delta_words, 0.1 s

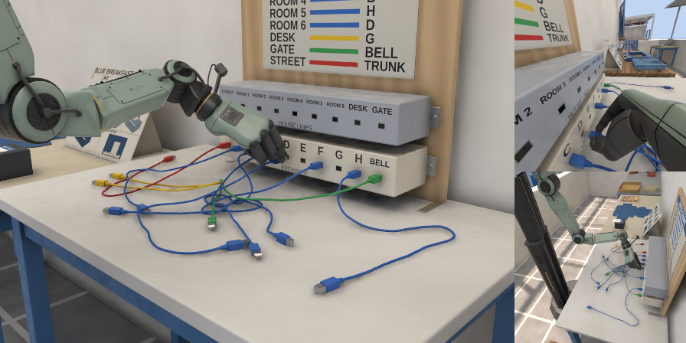R 31 287 1132, 47 78 41, 67 -1 -74, 2, tips 22 41 148, 21 72 149, 9 54 77, -14 52 68. Base. Camera 366, 0 27 96, 100 2 0

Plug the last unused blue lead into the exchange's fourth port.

R right 4 away 3 tipaway 0 close 2t500505499i500495499m500500500r500500500 B500500500
